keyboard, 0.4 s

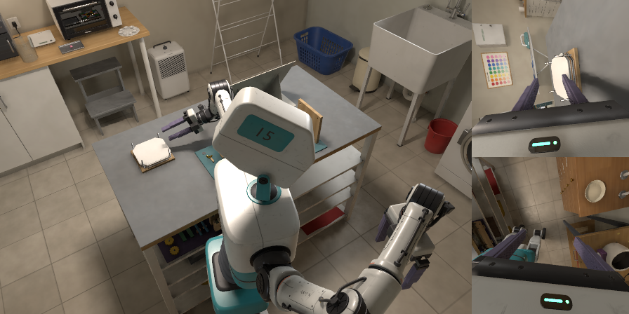R 382 893 474, 0 100 0, 18 0 -98, 128. L -375 1168 1312, -92 31 -24, 28 95 17, 62. Base. Camera 2132, -3 72 70, 100 4 0

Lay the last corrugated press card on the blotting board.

L> d59 r54 w3 i5 e1 l7 x20
